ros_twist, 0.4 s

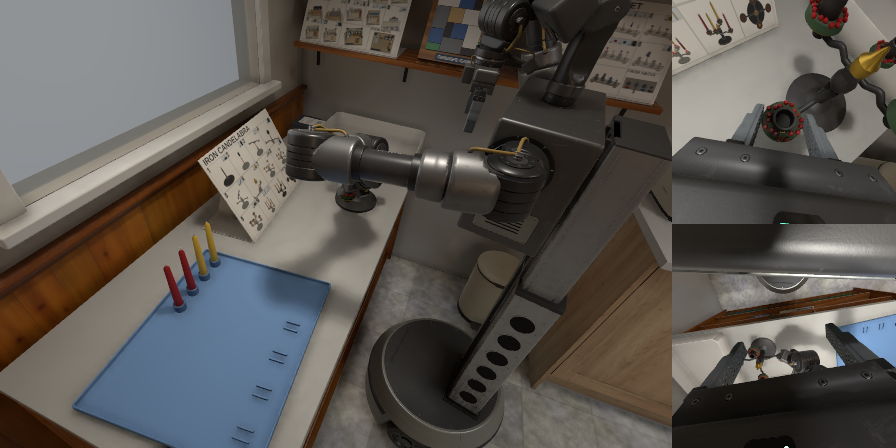R 210 14 462, 0 0 -100, -26 97 0, 110. L 508 20 126, 57 -36 -74, -53 -85 0, 55. Base. Camera 73 863 766, 37 -67 -64, -84 -54 8

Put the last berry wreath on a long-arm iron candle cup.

right_twist: {linear: {x: 0.000, y: 0.000, z: 0.000}, angular: {x: 0.00, y: 0.00, z: 0.00}}
right_gripper: {position: 0.110}
left_twist: {linear: {x: -0.001, y: 0.002, z: -0.015}, angular: {x: 0.00, y: 0.00, z: 0.00}}
left_gripper: {position: 0.045}
cmd_vel: {linear: {x: 0.000, y: 0.000}, angular: {z: 0.000}}
